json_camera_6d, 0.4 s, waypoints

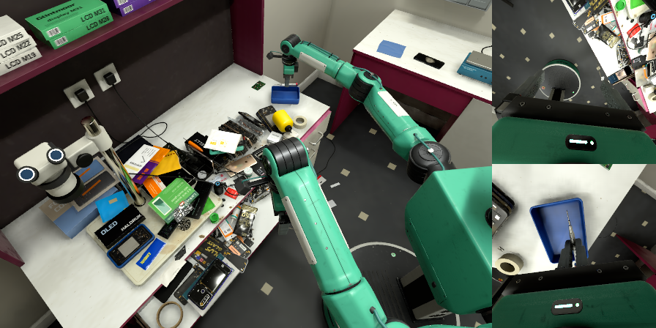R 202 -398 1448, 3 59 80, 7 -80 59, 7. L 83 113 741, 3 60 80, -9 -80 60, 110. Camera 1089, -3 -60 -80
{"right": {"position": [0.202, -0.398, 1.448], "rotation": [-0.997, -0.042, 0.068, 0.074, -0.803, 0.591], "gripper": 0.007}, "left": {"position": [0.083, 0.113, 0.741], "rotation": [-0.996, 0.089, -0.027, -0.087, -0.797, 0.598], "gripper": 0.110}}

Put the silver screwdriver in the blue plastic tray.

{"right": {"position": [0.202, -0.394, 1.453], "rotation": [-0.997, -0.045, 0.070, 0.078, -0.802, 0.592], "gripper": 0.000}, "left": {"position": [0.083, 0.113, 0.741], "rotation": [-0.996, 0.088, -0.028, -0.087, -0.798, 0.597], "gripper": 0.110}}
